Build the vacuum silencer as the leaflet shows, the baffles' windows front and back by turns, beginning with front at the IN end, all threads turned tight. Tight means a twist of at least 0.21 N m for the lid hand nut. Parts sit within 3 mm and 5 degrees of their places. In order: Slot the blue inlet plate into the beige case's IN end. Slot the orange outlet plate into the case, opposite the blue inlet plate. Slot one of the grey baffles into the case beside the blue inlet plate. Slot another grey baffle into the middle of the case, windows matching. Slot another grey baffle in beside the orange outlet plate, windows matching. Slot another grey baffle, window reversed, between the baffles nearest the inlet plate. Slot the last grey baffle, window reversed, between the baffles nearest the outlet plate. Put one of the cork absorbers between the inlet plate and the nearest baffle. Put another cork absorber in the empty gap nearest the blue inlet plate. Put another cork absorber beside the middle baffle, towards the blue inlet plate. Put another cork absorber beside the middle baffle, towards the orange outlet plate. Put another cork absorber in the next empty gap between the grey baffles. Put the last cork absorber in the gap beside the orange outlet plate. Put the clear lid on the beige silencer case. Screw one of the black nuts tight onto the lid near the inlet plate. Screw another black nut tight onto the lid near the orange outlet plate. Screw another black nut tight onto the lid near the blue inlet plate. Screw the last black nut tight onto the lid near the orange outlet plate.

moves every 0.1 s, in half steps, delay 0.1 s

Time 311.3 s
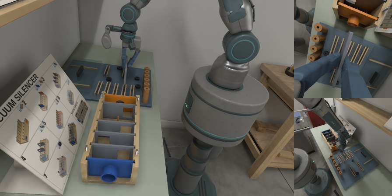C536 R490613466499600500400499492008e551475454

R500478382498424498500
R501492372498418499500
R503496370498416499500
R502498370497416501500
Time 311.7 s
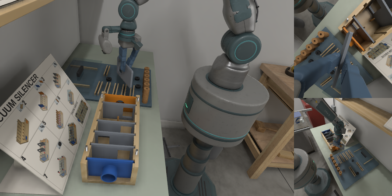C536 R490607443500600501417501444008e555473443

R502500373497416500500
R502500374497418500500
R503500379497422499500
R501508399497434499500
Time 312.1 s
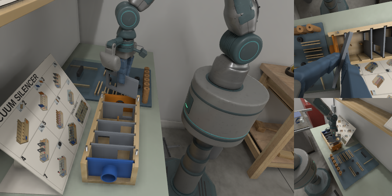C536 R490607417500600501463501407008e554474431

R502516423498450500500
R503522457498472500500
R501522484498488500500
R502518500
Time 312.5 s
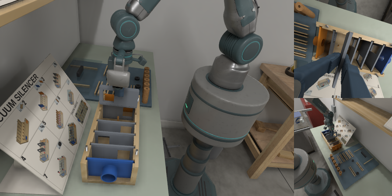C536 R490610400500600501499501400008e552477423

R502514502
R502510500
R502506500
R502502502
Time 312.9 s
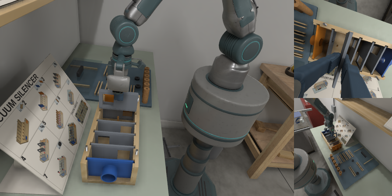C536 R490614400500600500500500400008e550478422

hold
hold
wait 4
R502498504
hold
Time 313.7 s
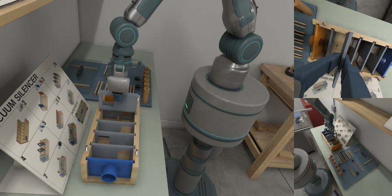C536 R490615400500600500500500400008e549479422

hold
R504496502
hold
hold
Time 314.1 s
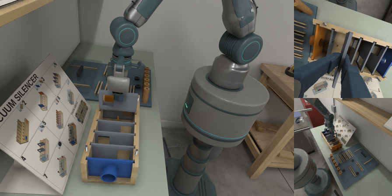C536 R490615400500600500500500400008e549479422

R504504502
R506510500
R506508500
R504502500
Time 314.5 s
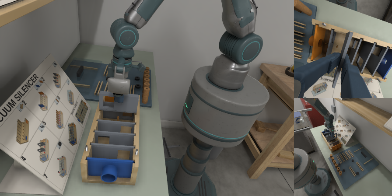C536 R491617400500600500500500400008e549479422

R502504502
R502514502
R502530502
R502542502
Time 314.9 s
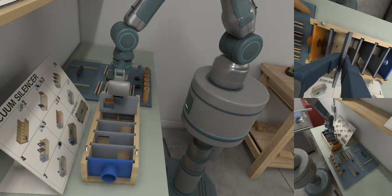C536 R491619400500600500500500400008e547480421

R502554502
R502560502
R504564502
R504560502
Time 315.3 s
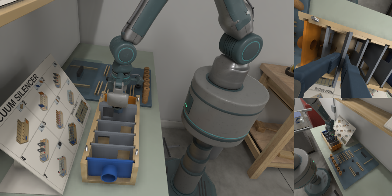C536 R491631400501600500500500400008e541486419

R502544502
R502524502
R502508502
hold
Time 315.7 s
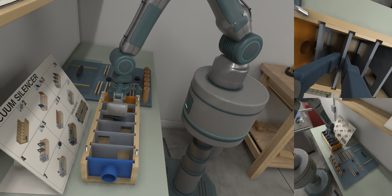C536 R491639400500600500500500400008e536492417

hold
R502502500500500500510
hold
hold
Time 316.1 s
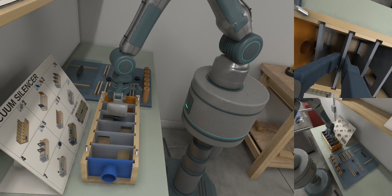C536 R491640400500600500500500400012e535492417

hold
hold
hold
hold
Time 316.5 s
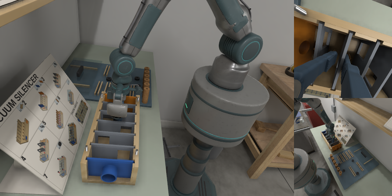C536 R491640400500600500500500400018e535493417

R502484498
R502470496500500502526
R502442496
R506420502500498500500
R510412512500490500500
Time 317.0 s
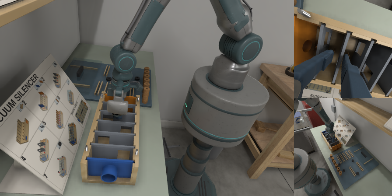C536 R491634399500600500500500400039e539489417

R520422528500478500500
R534446553500458500500
R549470577500438498500
R560490596500422498500
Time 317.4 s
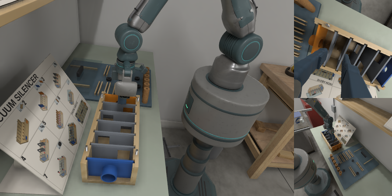C536 R494619405499600500517500401044e549478424

R567496607503414499500
R571498612503410499500
R572498611503410499500
R570498612501410499500
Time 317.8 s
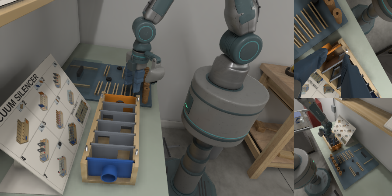C536 R507618425500600499569500428044e556472434

R568500609502414499500
R559510593502426499500
R548522573503440501500
R530538547504462499500
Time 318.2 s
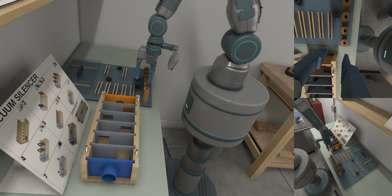C536 R521618447500600498598500479044e562468445

R516548525504480500500
R506540508
R502522502502498500500
hold
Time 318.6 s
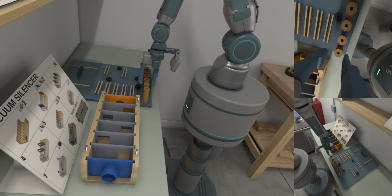C536 R525627453500600499600500498044e555472449

hold
R502498500
hold
hold
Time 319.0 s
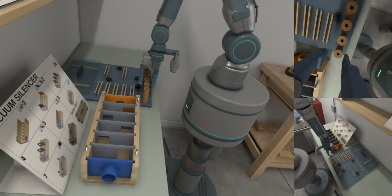C536 R525628453500600500600500499044e554473449

hold
hold
R502498498
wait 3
R504510500
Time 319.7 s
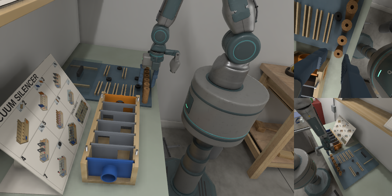C536 R525628453500600500600500498044e554473449

R504524502
R504542502
R502550502
R500546500
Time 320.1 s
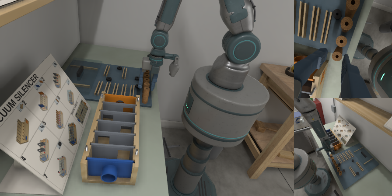C536 R525634453500600500600500499044e549476450

R496530500
R498512500
hold
R502498500
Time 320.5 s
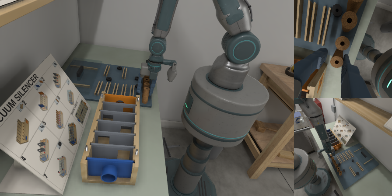C536 R524640453500600500600500498044e541482451

R502498500500500500460
R500498500500500500460
R502498500500500500460
hold
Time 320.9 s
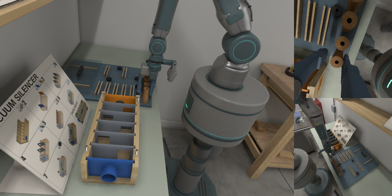C536 R524640453500600500600500498038e541482451

R502498500500500500470
hold
hold
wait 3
R502484498
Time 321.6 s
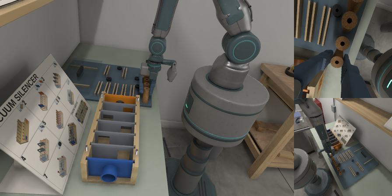C536 R524640453500600500600500498029e541482451

R502466498
R504436500
R502412498
R498392490
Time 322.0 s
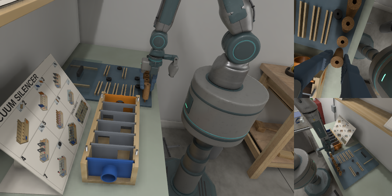C536 R524631453500600500600500498029e548477450

R494386474
R486404444
R477432414
R467464390
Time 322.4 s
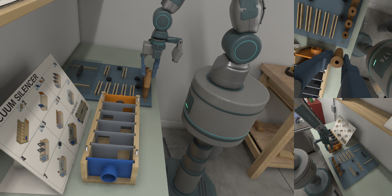C536 R522611446500600501600500498029e569465445

R463484374498498500500
R463496368
R466500366
R466500368
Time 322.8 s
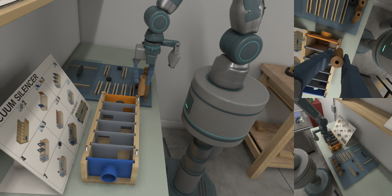C536 R514608421500600502600500499029e569466435

R466498368
R464498368
R464500368496498500500
R464500370
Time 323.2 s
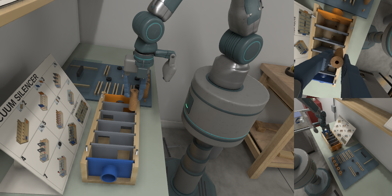C536 R507608394500600501600500499029e563470423

R465500370
R465498370
R467500374
R471506390
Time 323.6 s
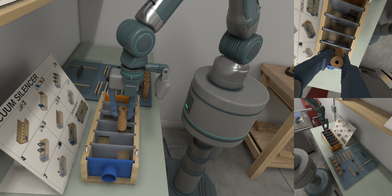C536 R499608367501600501600499500029e557478409

R477514412
R486520446
R496524474
R502522494
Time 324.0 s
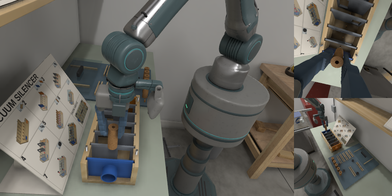C536 R494611352501600501600499500029e552487399

R502516500
R502510502
R502508502
hold
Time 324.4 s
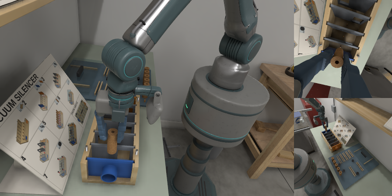C536 R494615351500600500600500500029e551489397

hold
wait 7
R502510504500498500500
R502528506
R502550506
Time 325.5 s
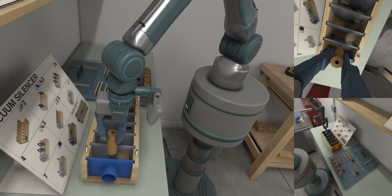C536 R494616351500600500600500501029e550489397

R504562504
R504552502
R502532500
R502518502
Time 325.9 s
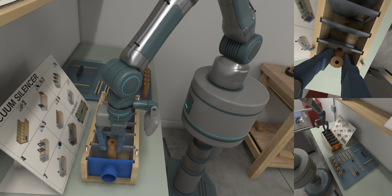C536 R494628352501600500600499501029e546495394

R502518502
R502534502
R502546502
R502542502
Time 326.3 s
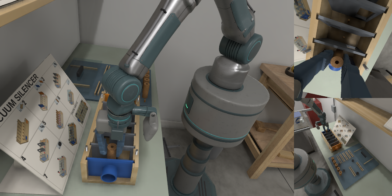C536 R494633352501600500600499501029e544498392

R504528502
R504512502
hold
hold
